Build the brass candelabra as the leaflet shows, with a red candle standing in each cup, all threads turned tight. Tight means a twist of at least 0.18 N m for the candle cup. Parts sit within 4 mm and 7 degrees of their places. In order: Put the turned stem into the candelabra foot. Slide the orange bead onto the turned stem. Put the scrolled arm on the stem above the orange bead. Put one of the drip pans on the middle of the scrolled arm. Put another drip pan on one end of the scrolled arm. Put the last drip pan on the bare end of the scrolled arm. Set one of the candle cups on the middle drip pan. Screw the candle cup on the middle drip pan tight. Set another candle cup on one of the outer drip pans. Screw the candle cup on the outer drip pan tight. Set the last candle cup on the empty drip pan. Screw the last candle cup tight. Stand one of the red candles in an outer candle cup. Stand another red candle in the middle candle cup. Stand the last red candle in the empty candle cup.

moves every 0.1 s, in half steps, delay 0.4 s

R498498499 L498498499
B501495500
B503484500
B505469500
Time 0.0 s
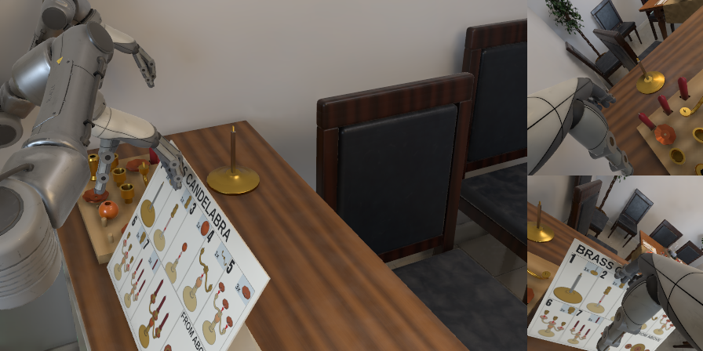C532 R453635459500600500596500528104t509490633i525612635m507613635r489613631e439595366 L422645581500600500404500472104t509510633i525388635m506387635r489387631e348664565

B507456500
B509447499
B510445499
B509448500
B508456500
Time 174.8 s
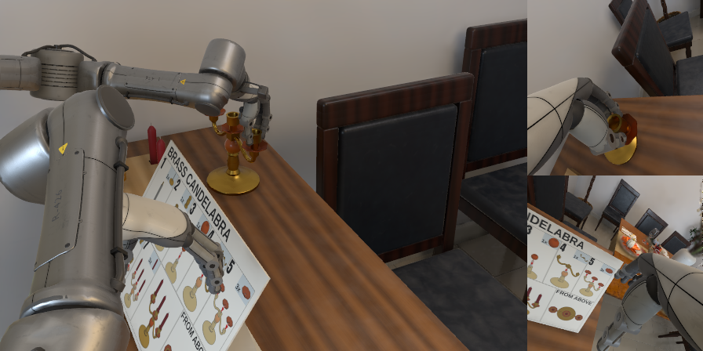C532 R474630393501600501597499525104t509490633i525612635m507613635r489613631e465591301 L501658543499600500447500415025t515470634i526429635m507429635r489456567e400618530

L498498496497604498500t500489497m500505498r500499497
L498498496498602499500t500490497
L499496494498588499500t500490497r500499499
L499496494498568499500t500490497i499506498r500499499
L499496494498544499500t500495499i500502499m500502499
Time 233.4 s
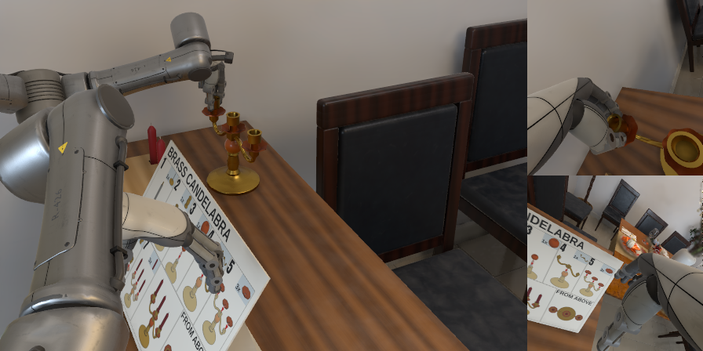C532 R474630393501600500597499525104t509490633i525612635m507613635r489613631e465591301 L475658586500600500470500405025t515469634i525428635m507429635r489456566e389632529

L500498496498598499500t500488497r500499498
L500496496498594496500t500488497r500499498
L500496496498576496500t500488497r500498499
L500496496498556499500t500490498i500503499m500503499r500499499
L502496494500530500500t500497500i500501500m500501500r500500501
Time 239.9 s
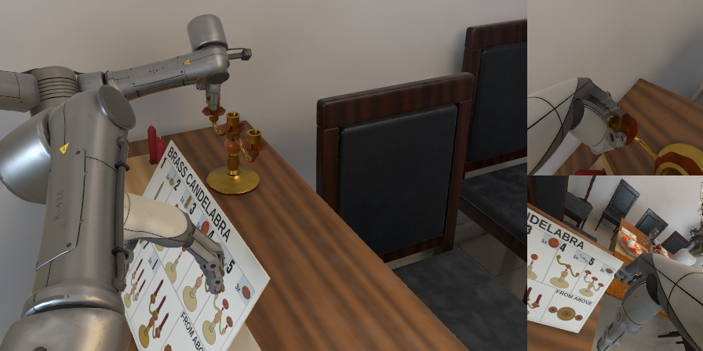C532 R474630393501600500597499525104t509490633i525612635m507613635r489613631e465591301 L475658586500600500505500400024t515470634i526429635m507429635r489456565e398629526

L498496499499600497500t501487497
L498496499498598499500t501488497r500499499
L499496497498598499500t501488497r500499499
L499496497499594497500t501488497
L498496496498576496500t501488497
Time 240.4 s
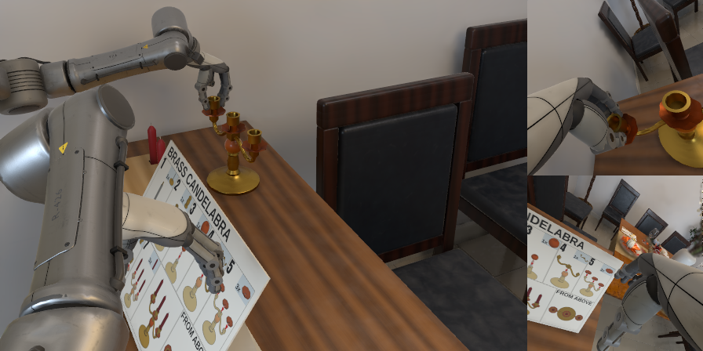C532 R474630393501600500597499525104t509490633i525612635m507613635r489613631e465591301 L475658586499600500424499435024t515469634i526429635m507429635r489455561e377629537

L498494496498554499500t501491498i499505499m500504499
L499494494500530500500t500497500i500502500m500501500
Lt500501500i500499500m500499500
L498496496500484500500
L497496498500458500500i500498500m500499500
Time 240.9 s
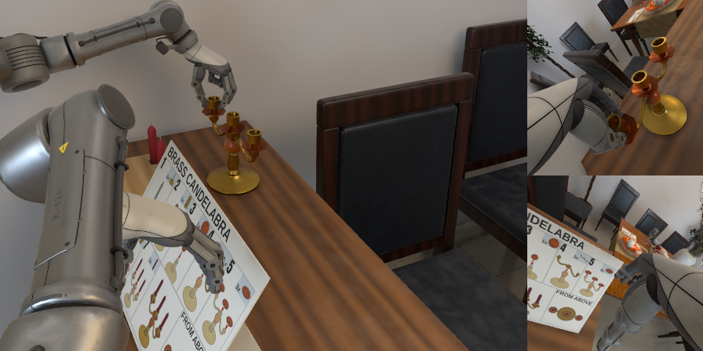C532 R474630393501600500597499525104t509490633i525612635m507613635r489613631e465591301 L475658586500600500400500509024t515469634i526429635m507429635r489454560e377618542

L497496498500432500500t500500499m500499500
L497498498500412500500t500502500i500497500m500497500
L498498499501404498500t500503500
L499498497501402498500m500498499
L499498497502402501500r500501502
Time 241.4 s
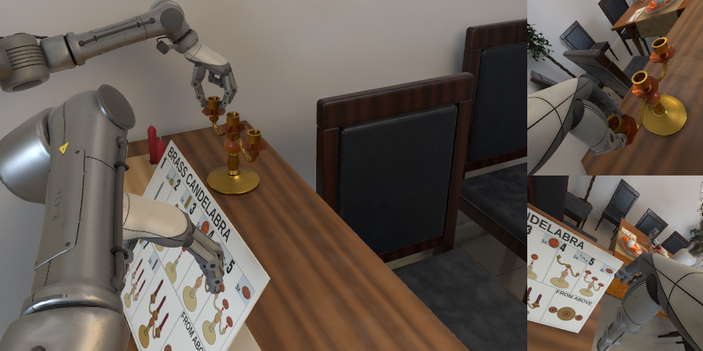C532 R474630393501600500597499525104t509490633i525612635m507613635r489613631e465591301 L475658586499600500400499497028t515472634i526427635m507427636r489454560e377618542

L499498497502402501500r500501506
L499498497502400501500r500501507
L499498497502400501500m500500501r500501506
L498496496503400502500r500501505
L498496496502404504500t500498500i500502500m500501500r500501505
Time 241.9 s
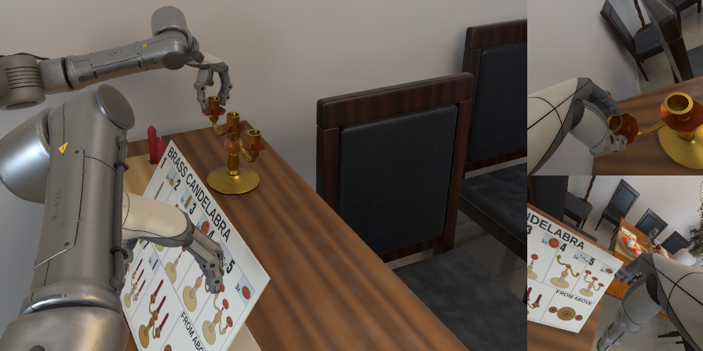C532 R474630393501600500597499525104t509490633i525612635m507613635r489613631e465591301 L475658586500600499439499421034t514474634i526425635m507424635r489454561e376627538

L499496494501422503500t501495500i500505500m500504500r500501503
L497496493501444503500t500499500m500506500
L495496497502470504500i500505500
L497496498502494501500t500497499i499501499m500500499
L497498498502518501500t501492498i499503499m500500498r500500498
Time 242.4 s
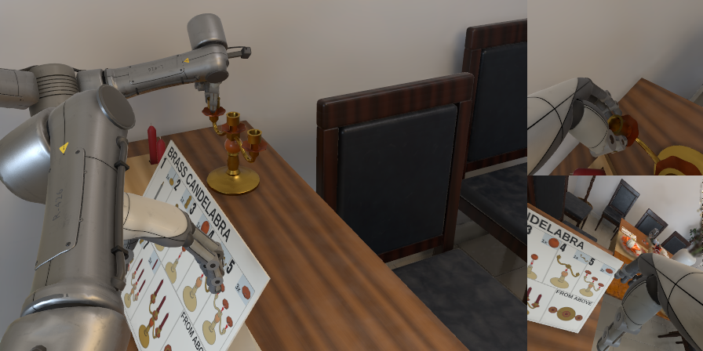C532 R474630393501600500597499525104t509490633i525612635m507613635r489613631e465591301 L475658586501600499524499403033t514474634i526425635m507425635r489456571e398628526

L497498498500540500500t501493499i499501499m500500499r500500497
L498496499500566500500t500495499i500502500r500500497e433526537
L497496501500588500500t500494499i500503499r500500497
L496498500500598500500t500493498i500504499m500502499r500500497
L497498498498600499500t500492498i499504499m500503499r500500497
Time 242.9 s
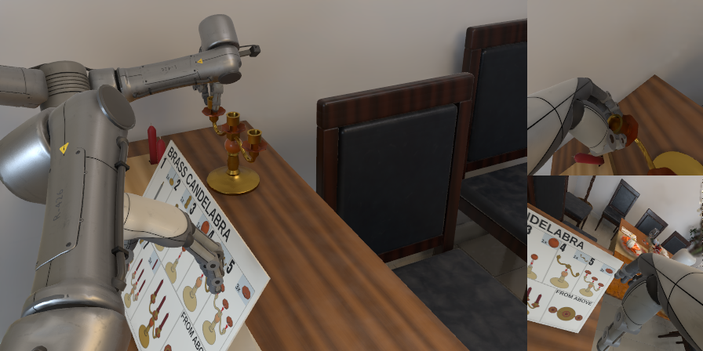C532 R474630393501600500597499525104t509490633i525612635m507613635r489613631e465591301 L475658586500600500533500405026t515471634i526429635m507429634r489457570e405625523

L498498499498600499500t500491498i499505499r500500497
L498496499499598497500t500490498m500504499r500499497
L497496498499598497500t500490498r500499497
L497496498498598499500t500490498i499506499m500504499
L498498499498600499500t500490498r500499498
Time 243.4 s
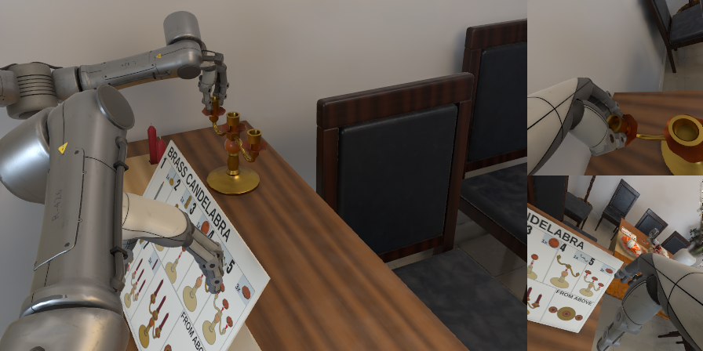C532 R474630393501600500597499525104t509490633i525612635m507613635r489613631e465591301 L475658586499600500453500412025t515470634i526429635m507429634r489456565e383630534

L499496497499596497500t500491498
L498496496498578496500t500490498r500499499
L498496496498556499500t500493498i499505499
L499496494498530499500t500497500i500502500m500501500
L498496496500508500500t500501500i500499500m500499500r500501500
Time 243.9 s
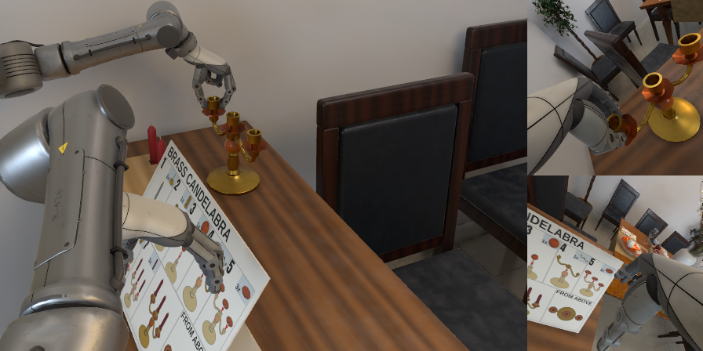C532 R474630393501600500597499525104t509490633i525612635m507613635r489613631e465591301 L475658586499600501401499483025t515470634i526429635m507429634r489455562e374622541

L498496496500484500500
L498498496500460500500i500499500m500499500
L497498498500432500500t500501500i500499500m500499500
L497498498500412500500t500502500i500497500m500497500
L499498497501404498500
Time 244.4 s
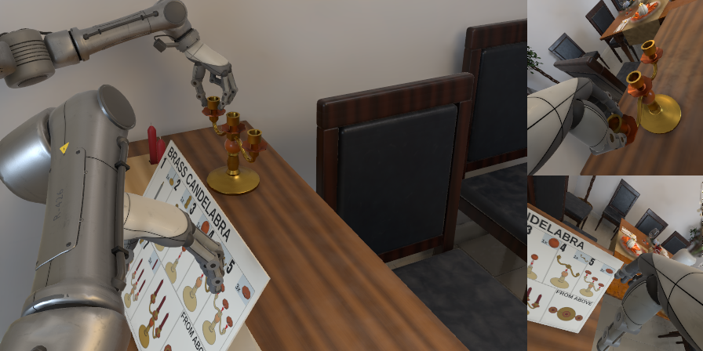C532 R474630393501600500597499525104t509490633i525612635m507613635r489613631e465591301 L475658586500600500401500516027t515471634i526428636m507428635r489455561e380615542

L499498497501402498500
L499496497502402501500i500499500m500501500r500500502
L499498497502402501500m500500501r500501506
L499496497502400501500t500501500r500500507
L498496496502400501500m500499500r500501506
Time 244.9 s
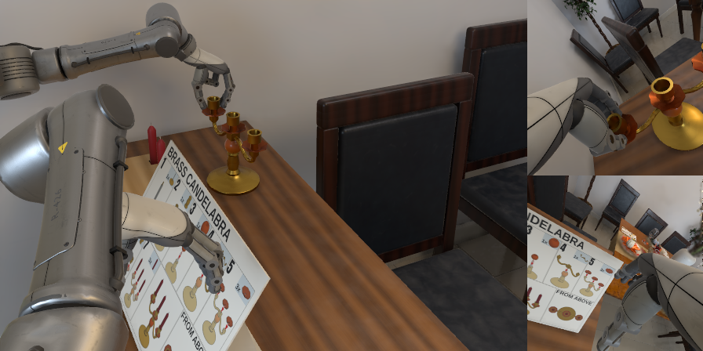C532 R474630393501600500597499525104t509490633i525612635m507613635r489613631e465591301 L475658586500600499415500447032t515473634i526425636m507425635r489455561e372623541

L498496496502400501500r500500505
L498498496501404503500t500498500i500503500m500502500
L499496494501424503500t501495500i500506500m500505500r500500502
L499496494502446504500t500499500
L498496496501470503500t500498500i500501500m500500499
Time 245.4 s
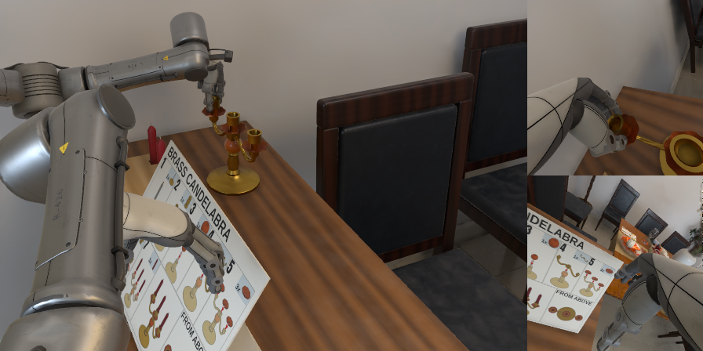C532 R474630393501600500597499525104t509490633i525612635m507613635r489613631e465591301 L474658586502600499491499400033t515474634i526424636m507425635r489456568e387629532

L497496498501492503500t500495499i499501499m500500499r500500499
L496496500502518501500t501492498i499503499m500502499r500500497
L496498500500542500500t500495499i500502499m500501500e458518525
L497498498500568500500t500494499i500503499m500502500r500500497
L496498500500588500500t500493499i500503499r500500497
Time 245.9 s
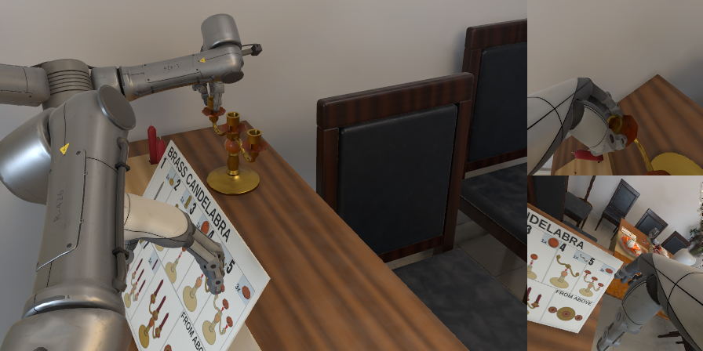C532 R474630393501600500597499525104t509490633i525612635m507613635r489613631e465591301 L475658586501600500542499409028t515473634i526428636m507428635r489456571e406623522

L496498500498596499500t500492498i499504499m500503499r500500497
L497498498498598499500t500491498r500500497e414500544
L498498499498600499500t500490498i499505499m500504499r500499497
L499498497499600497500t500490497i500507498r500499497
L500496496499600497500t500490497r500499497
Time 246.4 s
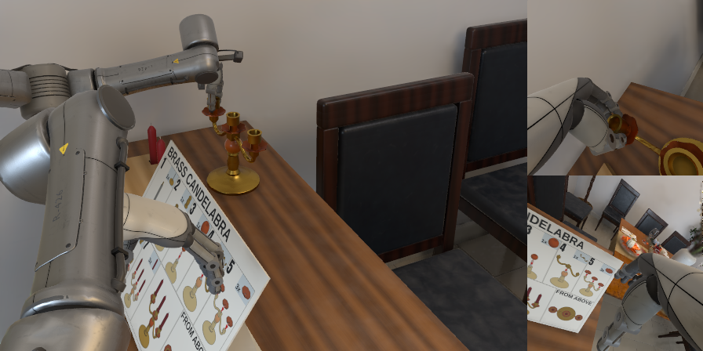C532 R474630393501600500597499525104t509490633i525612635m507613635r489613631e465591301 L475658586500600500488500401026t515471634i526429635m507429635r490456567e392629530

L499496494499600497500t500490497
L498496496498600499500t500490498i499507499r500499498
L499496494498598499500t500491498
L501496491498580496500t499492498i499509498r499498499
L500494488498556496500t499492498i499511497
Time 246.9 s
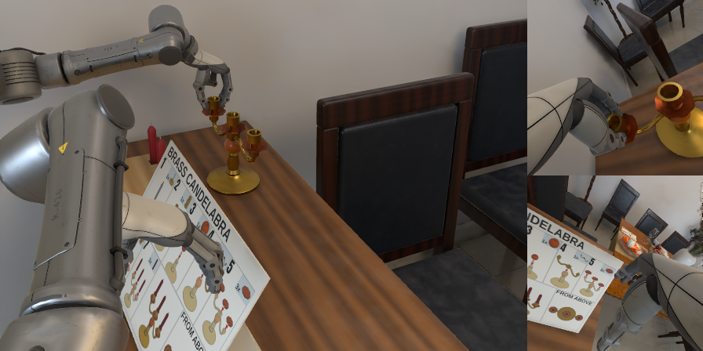C532 R474630393501600500597499525104t509490633i525612635m507613635r489613631e465591301 L475659586499600500414499448024t515470633i526429635m506430634r489455562e373625540

L498494492498530499500t499495499i499506498m500502499
Lt499493499
L499496494500504500500t499491498m500503499
Lt499490498i499506499m501504499
Lt499490498
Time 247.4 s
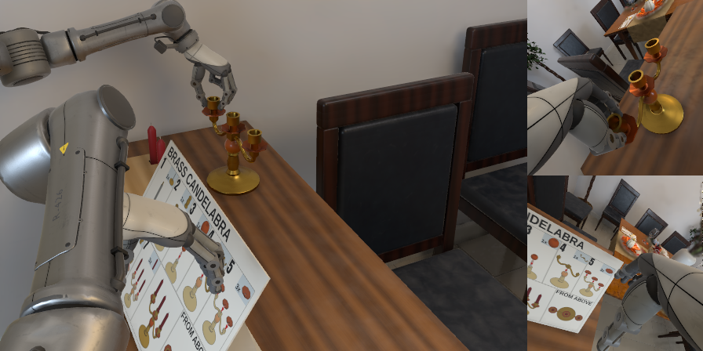C532 R474630393501600500597499525104t509490633i525612635m507613635r489613631e465591301 L475658586500600500401500515025t515470634i526429635m506430635r489453560e378615542

L498496496t499490497
Lt499490497i499507498m500504498
Lt499490498
Lt499491498
L498496496t499490498
Lt499490498
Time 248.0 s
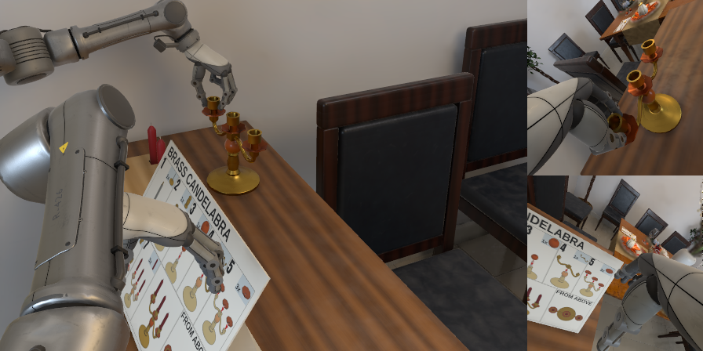C532 R474630393501600500597499525104t509490633i525612635m507613635r489613631e465591301 L475658586500600500402500518025t515470634i526428636m506430635r489453560e380614542

Lt499490498
Lt498490497
Lt498491498
Lt499496499i500503499m500502499
L497496493t500500501i500499500m500499500
Lt500501500
L497496493m500499500
Lt500501500i500499500m500499500
Lt500501500i500498500m500499500
Lt500502500i500497500m500498500
Li500498500
hold
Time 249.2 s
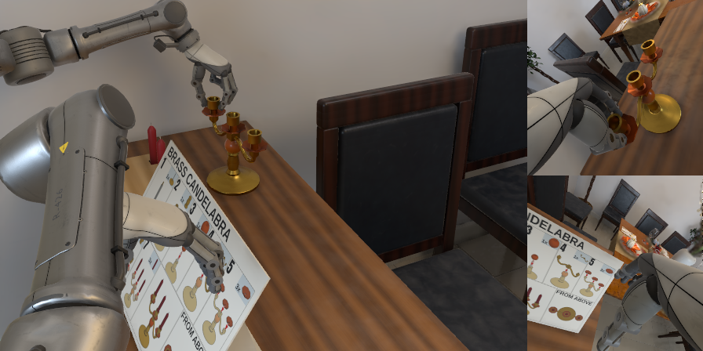C532 R474630393501600500597499525104t509490633i525612635m507613635r489613631e465591301 L475658586500600500402500518028t515472634i526427635m506429635r489453560e380614542

L498496499500486500500r500502504
L499496497500464500500m501499500r501503507
L498496496500438500500r501503507
L498498496500412500500m501499501r500501506
L498498496501398498500r500500504
L500498496501394498500m500499500r500500503
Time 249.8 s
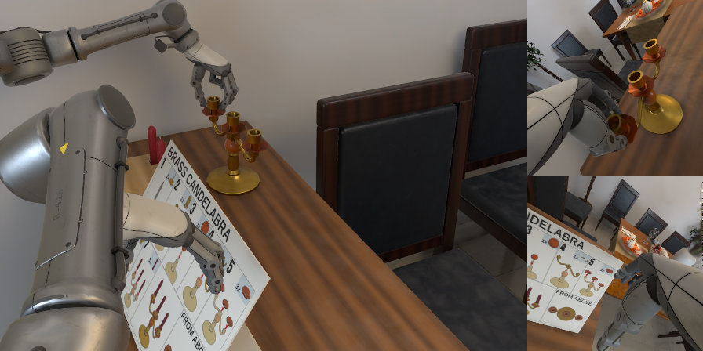C532 R474630393501600500597499525104t509490633i525612635m507613635r489613631e465591301 L475658586500600500401500510032t515474634i526424635m506426635r489454562e379615542

L501498498502392501500
L501498498502390501500t500499500m500501500r500500501
L499496497502404501500t501496500i500504500m500505500r500500501
L499496497502428501500t501495500i500505500
L498496496502458501500t500499500i500505500m500505500
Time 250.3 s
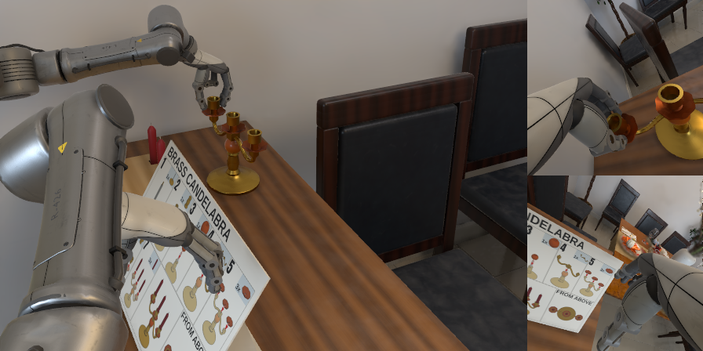C532 R474630393501600500597499525104t509490633i525612635m507613635r489613631e465591301 L475658586500600499427499431033t515474634i526424635m507425635r489456570e372624541

L497496498501482503500t500497499i500500499m500500499
L498498499501508503500t501492498i499501499m500502499r500500498
L498498499502534501500t501487497i499503499m500504498r500500497
L497498498500564500500t501487497i499504499r500500497
L498498499500590500500t501488497i500505499m500504499r500500497
